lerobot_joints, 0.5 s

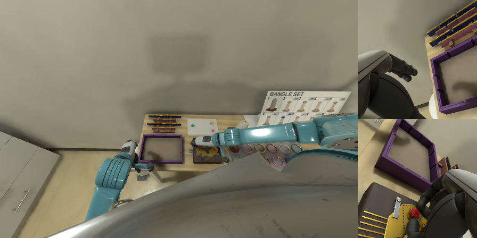R joints 26 64 -78 113 20 -21 27, 295 -215 842, 3 4 -100, 65 76 5, 11, tips 18 29 106, 18 65 108, 7 44 70. L joints -7 9 -36 132 -20 -88 32, 319 97 950, 0 0 -100, -100 0 0, 96, tips 15 12 123, 21 -106 124, 4 -106 125. Torso joints 436. Base. Camera 100 -24 1482, 54 -19 -82, -33 -94 0
{"right_j1.pos": 26.0, "right_j2.pos": 64.0, "right_j3.pos": -78.5, "right_j4.pos": 112.9, "right_j5.pos": 20.0, "right_j6.pos": -20.9, "right_j7.pos": 27.4, "right_grip.pos": 11, "right_thumb_x.pos": 17.6, "right_thumb_y.pos": 28.8, "right_thumb_z.pos": 106.4, "right_index_x.pos": 17.8, "right_index_y.pos": 64.7, "right_index_z.pos": 108.1, "right_middle_x.pos": 6.7, "right_middle_y.pos": 43.9, "right_middle_z.pos": 69.7, "left_j1.pos": -6.8, "left_j2.pos": 8.6, "left_j3.pos": -36.0, "left_j4.pos": 131.6, "left_j5.pos": -20.0, "left_j6.pos": -88.1, "left_j7.pos": 32.3, "left_grip.pos": 100, "left_thumb_x.pos": 15.2, "left_thumb_y.pos": 12.0, "left_thumb_z.pos": 123.1, "left_index_x.pos": 21.2, "left_index_y.pos": -105.7, "left_index_z.pos": 124.2, "left_middle_x.pos": 4.1, "left_middle_y.pos": -106.2, "left_middle_z.pos": 125.3, "t1.pos": 436.4, "forward.pos": 0.0, "left.pos": 0.0, "turn_left.pos": 0.0}

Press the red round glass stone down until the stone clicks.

{"right_j1.pos": 28.1, "right_j2.pos": 68.0, "right_j3.pos": -80.3, "right_j4.pos": 117.2, "right_j5.pos": 23.5, "right_j6.pos": -23.3, "right_j7.pos": 25.5, "right_grip.pos": 11, "right_thumb_x.pos": 17.5, "right_thumb_y.pos": 28.8, "right_thumb_z.pos": 106.4, "right_index_x.pos": 17.8, "right_index_y.pos": 65.0, "right_index_z.pos": 108.2, "right_middle_x.pos": 6.7, "right_middle_y.pos": 43.5, "right_middle_z.pos": 73.8, "left_j1.pos": -6.8, "left_j2.pos": 8.6, "left_j3.pos": -36.0, "left_j4.pos": 131.6, "left_j5.pos": -20.1, "left_j6.pos": -88.1, "left_j7.pos": 32.3, "left_grip.pos": 100, "left_thumb_x.pos": 15.1, "left_thumb_y.pos": 11.9, "left_thumb_z.pos": 123.1, "left_index_x.pos": 21.2, "left_index_y.pos": -105.6, "left_index_z.pos": 124.3, "left_middle_x.pos": 4.1, "left_middle_y.pos": -106.1, "left_middle_z.pos": 125.3, "t1.pos": 436.4, "forward.pos": -0.1, "left.pos": 0.0, "turn_left.pos": 0.0}
